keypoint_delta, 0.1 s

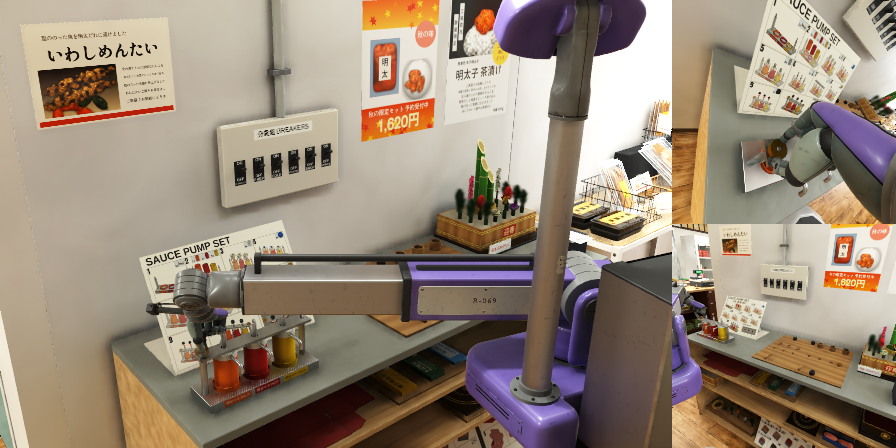R -297 783 1274, 0 100 0, 2 0 100, 4, tips 12 30 121, 17 66 123, 7 31 72, -8 28 66, -17 31 57. Base. Camera 925, 0 36 93, 100 0 0

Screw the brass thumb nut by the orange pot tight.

R497499500503500505503500496t508523491i502479494m500500498r500500499l500500500
